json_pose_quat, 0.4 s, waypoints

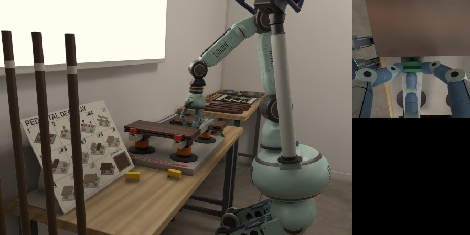R 297 123 147, 2 0 -100, 85 -53 2, 15, tips 0 -22 146, 21 12 146, 0 1 143. Base. Camera -104 1477 499, 33 -92 -22, -94 -35 5
{"arm": {"position": [0.297, 0.123, 0.147], "rotation": [0.005, 0.874, 0.486, 0.008], "gripper": 0.015, "thumb": [0.000, -0.022, 0.146], "index": [0.021, 0.012, 0.146], "middle": [0.000, 0.001, 0.143]}, "base": [0.000, 0.000, 0.000]}

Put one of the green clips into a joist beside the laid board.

{"arm": {"position": [0.297, 0.128, 0.147], "rotation": [0.001, 0.874, 0.486, 0.010], "gripper": 0.000, "thumb": [0.001, -0.007, 0.139], "index": [0.005, -0.006, 0.135], "middle": [-0.001, 0.000, 0.144]}}
